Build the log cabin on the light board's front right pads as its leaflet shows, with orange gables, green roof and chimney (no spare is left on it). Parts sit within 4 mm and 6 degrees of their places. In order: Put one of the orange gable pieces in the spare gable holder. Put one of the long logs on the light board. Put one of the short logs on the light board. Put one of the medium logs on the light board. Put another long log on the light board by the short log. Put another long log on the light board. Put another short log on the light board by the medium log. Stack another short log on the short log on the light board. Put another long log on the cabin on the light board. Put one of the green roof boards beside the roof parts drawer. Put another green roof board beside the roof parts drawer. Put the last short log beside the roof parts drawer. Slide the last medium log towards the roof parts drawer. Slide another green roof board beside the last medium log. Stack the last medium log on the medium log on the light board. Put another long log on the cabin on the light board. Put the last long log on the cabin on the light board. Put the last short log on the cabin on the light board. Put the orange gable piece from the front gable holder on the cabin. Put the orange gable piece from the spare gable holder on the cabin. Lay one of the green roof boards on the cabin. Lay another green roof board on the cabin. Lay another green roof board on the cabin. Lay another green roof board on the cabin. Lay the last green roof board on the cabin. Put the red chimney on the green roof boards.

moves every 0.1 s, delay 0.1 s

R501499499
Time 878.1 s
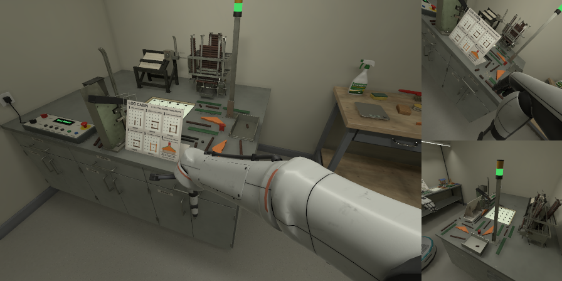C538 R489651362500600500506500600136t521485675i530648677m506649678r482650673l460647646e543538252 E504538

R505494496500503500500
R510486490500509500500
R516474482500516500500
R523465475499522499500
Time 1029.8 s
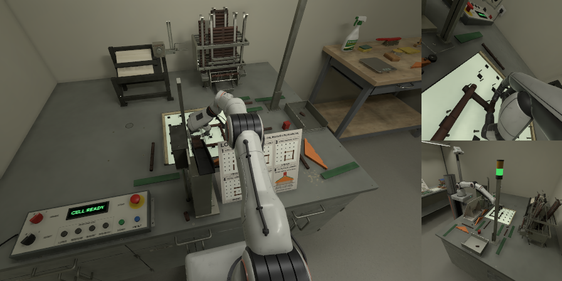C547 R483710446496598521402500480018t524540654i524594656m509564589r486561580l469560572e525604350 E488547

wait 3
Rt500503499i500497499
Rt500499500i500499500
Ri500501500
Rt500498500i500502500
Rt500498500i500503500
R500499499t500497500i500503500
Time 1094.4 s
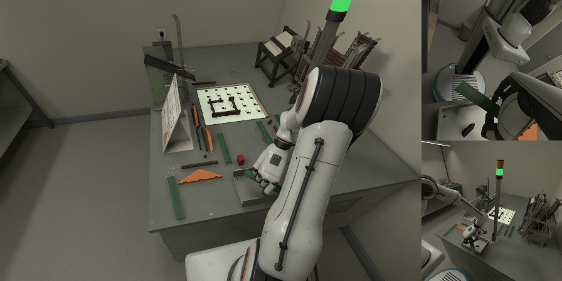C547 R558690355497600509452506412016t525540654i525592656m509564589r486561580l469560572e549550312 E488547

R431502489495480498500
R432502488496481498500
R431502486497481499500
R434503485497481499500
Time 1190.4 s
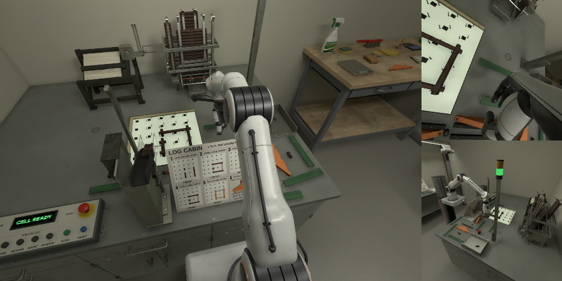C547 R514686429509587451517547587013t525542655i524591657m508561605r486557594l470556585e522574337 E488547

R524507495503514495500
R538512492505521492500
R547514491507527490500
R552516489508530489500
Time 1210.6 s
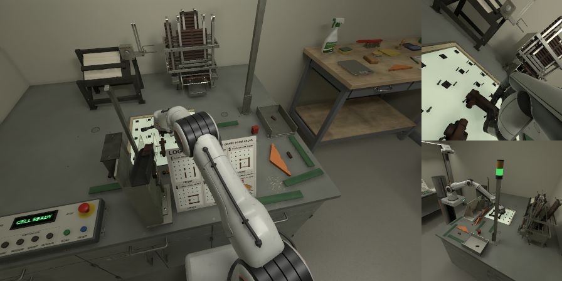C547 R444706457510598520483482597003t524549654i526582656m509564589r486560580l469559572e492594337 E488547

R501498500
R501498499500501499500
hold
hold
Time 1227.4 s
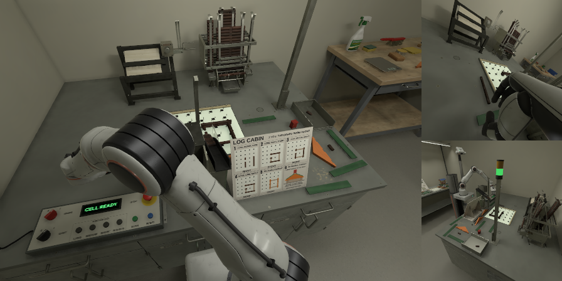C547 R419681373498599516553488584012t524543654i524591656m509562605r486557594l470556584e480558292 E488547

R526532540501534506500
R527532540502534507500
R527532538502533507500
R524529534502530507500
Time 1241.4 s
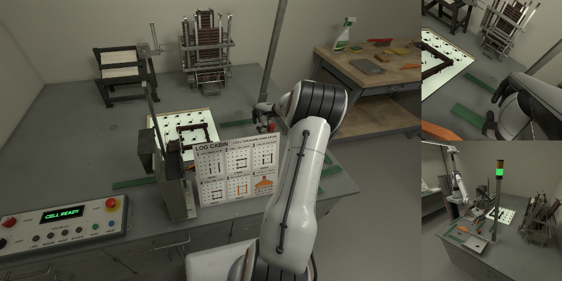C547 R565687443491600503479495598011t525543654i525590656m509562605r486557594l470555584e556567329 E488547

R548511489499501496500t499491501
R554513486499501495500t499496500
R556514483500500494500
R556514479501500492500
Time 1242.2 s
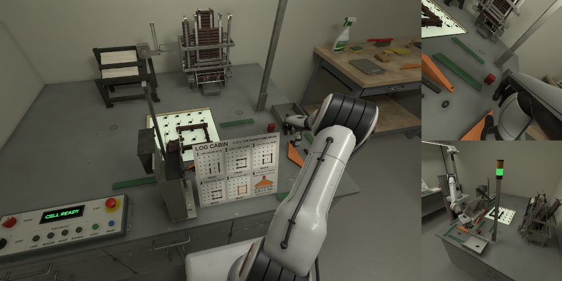C547 R610699429508600503479498598026t523533655i524600656m509562605r486557594l470555584e572574326 E488547

R545512479501501492500
R535509484501500494500
R523505489500500496500
R510502494500501497500
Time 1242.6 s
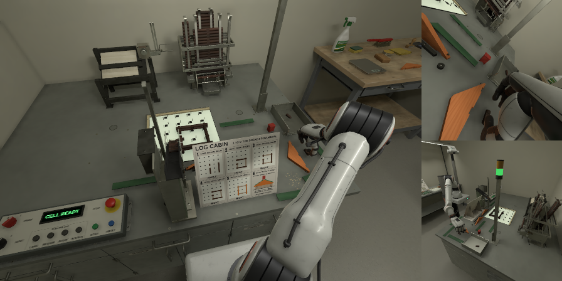C547 R631704421518598505480499598026t523533655i524600656m509562605r486557594l470555584e580577323 E488547

R502500498
R499499499500500499500
hold
R499500499
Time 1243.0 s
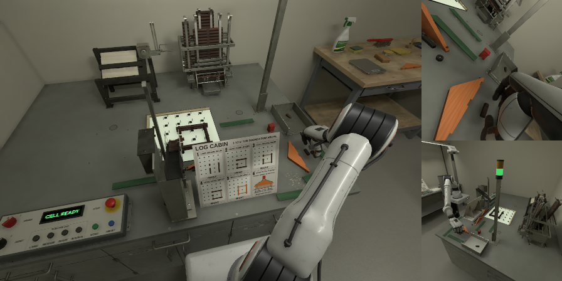C547 R634705419520598505480500598026t523533655i524600656m509562605r486557594l470555584e581577322 E488547

R500505499500499500500
R500511499500498500500
R500514498
R499512499
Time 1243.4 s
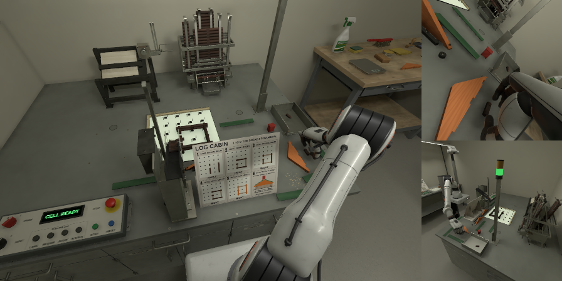C547 R634710419520598505478500598026t523533655i524600656m509562605r486557594l470555584e582580324 E488547

R499508499
R499504499
R500501499
hold
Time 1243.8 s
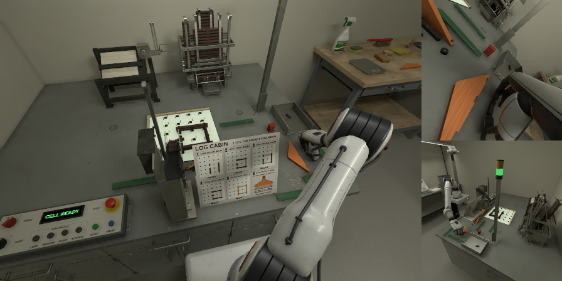C547 R634713419520598505478500598026t523533655i524600656m509562605r486557594l470555584e583582324 E488547

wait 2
Rt501509500i500495500
hold
Rt501507500i500495500
Rt500498500i500499500
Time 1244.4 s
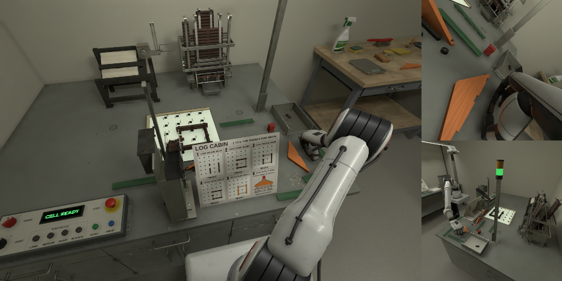C547 R634713419520598505478500598019t524539655i524597656m509562605r486557594l470555584e583582324 E488547

Rt500499499i501497499m500500499r500500499
Rt500502498i501495498m500500496r500500496l500501497
Rt500505498i501495498m500499495l501500496
Rm500500495r500500496l501501496
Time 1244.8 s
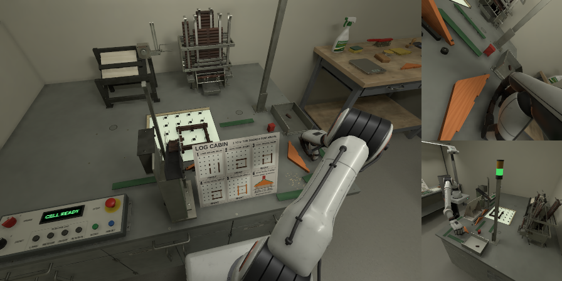C547 R634713419520598505478500598018t524539654i524595656m509562603r486557592l470556583e583582324 E488547

Rt501506499i501495499m500500495r500500496l501501496
Rm500500496r500500496
Rm500500496r500501496l500501497
Rm500500496r499501496l500501497
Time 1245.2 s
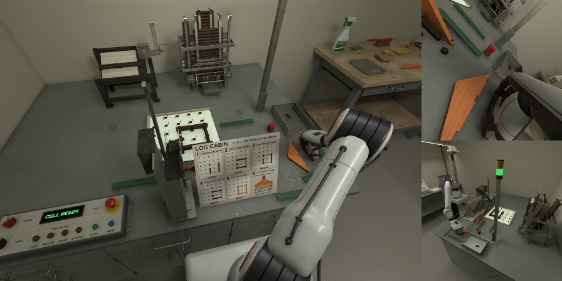C547 R634713419520598505478500598017t524540655i525594656m509561597r486557587l470557578e583582324 E488547

Ri500494498m500500496r499501496l500501497
Rm500500496r499501496l500501497
R499494499
R499485499m500501497r500502497l500501498
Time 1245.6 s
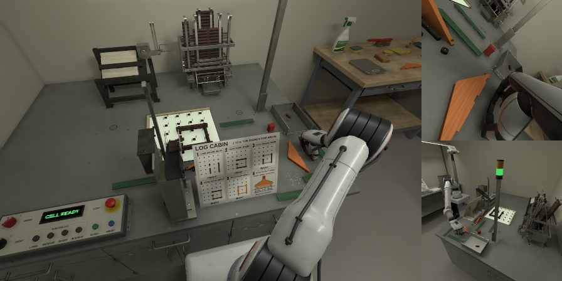C547 R634713419520598505478500598017t524540655i524594656m509562592r486558583l469558575e583582324 E488547

R495480501500499500500
R488481504499496500500m500502498r500502498
R475485508498492501500
R460488514497487502500
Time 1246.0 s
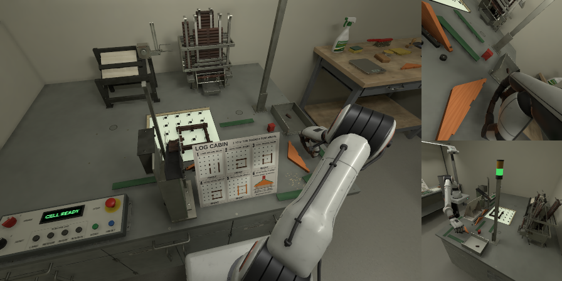C547 R632706420520598505476500597018t524540655i524594656m509563589r486560580l469559573e581578323 E488547

R447492518497484502500
R441495520496482503500
R438497520496482503500
R439499520497483503500
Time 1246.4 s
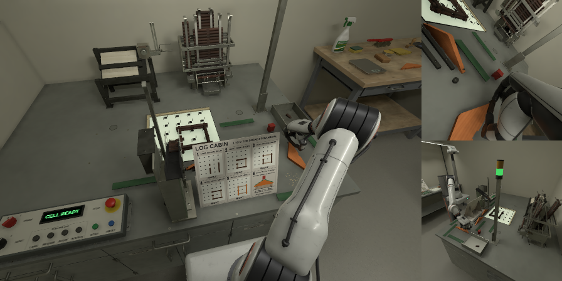C547 R610703428517599505454503589018t524540655i524594656m509564589r486560580l469559573e574577328 E488547

R437499520498484503500
R436499518498484502500
R435497515499484502500
R436495511499484502500
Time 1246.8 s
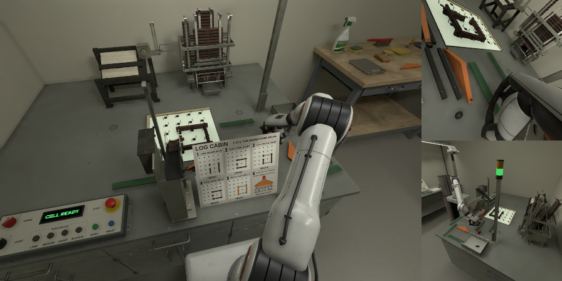C547 R583703437513599504433506574018t524540655i524594656m509564589r486560580l469559573e565580334 E488547

R436494507500484502500
R435493505500483502500
R435493503500483502500
R434494503501484502500
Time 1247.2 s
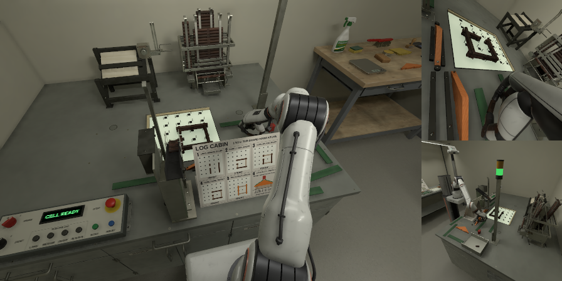C547 R551700441510599506415506552018t524540655i524594656m509564589r486560580l469559573e551581339 E488547

R435495502501485502500
R435495501501485502500
R435495500502484502500
R435496499502484502500
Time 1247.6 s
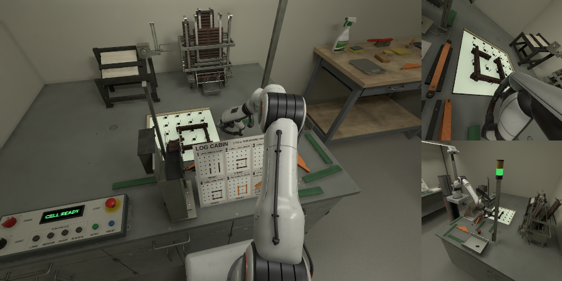C547 R526699442508599509406504534018t524540655i524594656m509564589r486560580l469559573e543582341 E488547

R435496499502485502500
R436497499502485502500
R436497498503485502500
R436499497503485502500
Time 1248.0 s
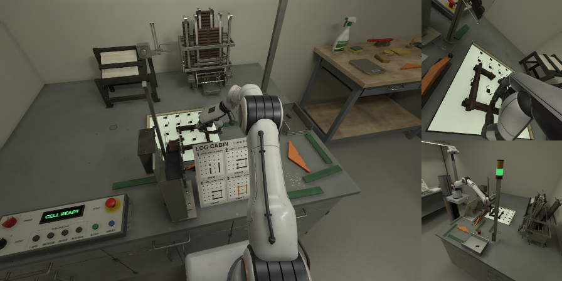C547 R497697443504599513401502510018t524540655i524594656m509564589r486560580l469559573e531585344 E488547

R437500497503486502500
R441501497504487502500
R450500497504489502500
R465500497503492502500
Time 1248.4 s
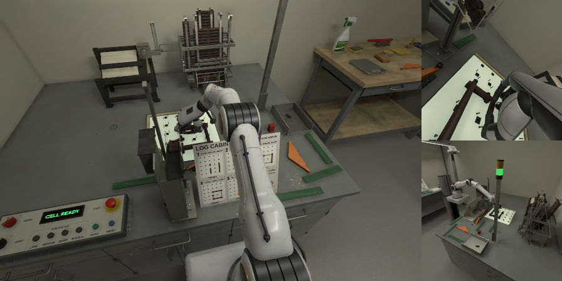C547 R466697442498598519401501486018t524540655i524594656m509564589r486560580l469559573e516594346 E488547

R480500498502496502500
R493499499
R500499500501500501500
hold
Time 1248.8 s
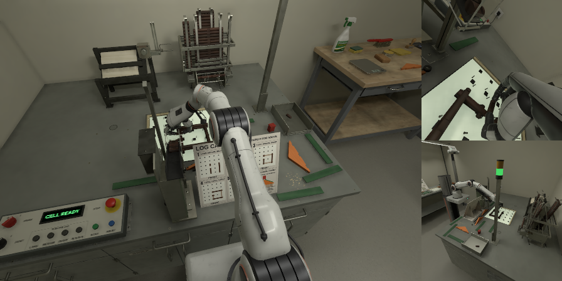C547 R458698441496598521402501480018t524540655i524594656m509564589r486560580l469559573e514596346 E488547

R501499499500500501500
hold
hold
hold
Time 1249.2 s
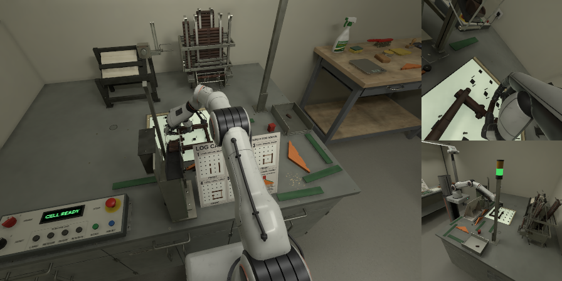C547 R458698441496598521402500480018t524540655i524594656m509564589r486560580l469559573e514596346 E488547

hold
R503499500
hold
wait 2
R501504498
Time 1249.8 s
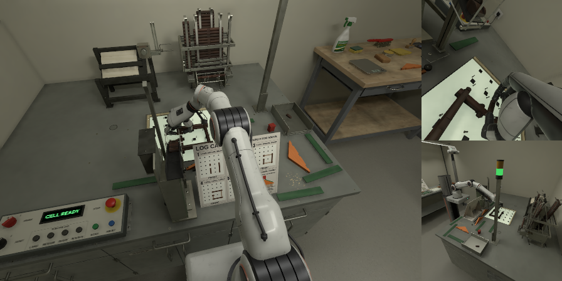C547 R458698442496598521402500480018t524540655i524594656m509564589r486560580l469559573e514596346 E488547

R502510498500499499500
R502514498
R501513499
R501511499
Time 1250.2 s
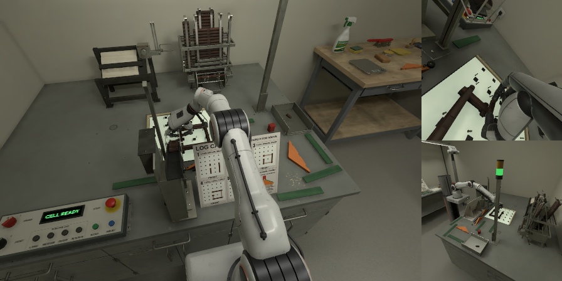C547 R459702441496598521402501479018t524540655i524594656m509564589r486560580l469559573e514598346 E488547

R501508499
hold
hold
hold
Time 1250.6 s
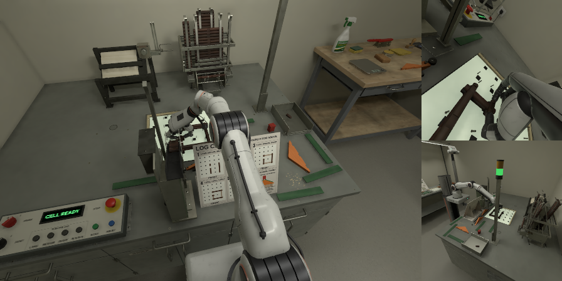C547 R459706441496598521402501479018t524540655i524594656m509564589r486560580l469559573e514601347 E488547

Rt500503499i501497499
Rt501500500i500499500
Rt500499500i500501500
Rt500498500i500502500
Rt499498500i499503500
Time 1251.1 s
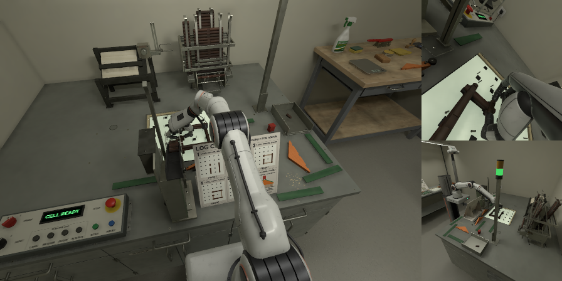C547 R459706441496598521402501479020t525538655i524595657m509564589r486560580l469559573e514601347 E488547

Rt499497500
Rt499496500i499504500m500499506r500500504l501498503
Rm500499508r500498505l501497505
Rm500501510r500496506l501497508
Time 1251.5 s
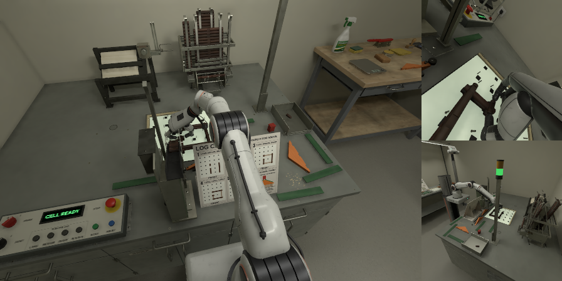C547 R459706441496598521402501479025t524535655i523599657m509563592r486560582l469558574e514601347 E488547

Rm500500509r500498507
Rm500499507l500500504
Rm499498506r500500506l500500502
Rr500500503l500500503
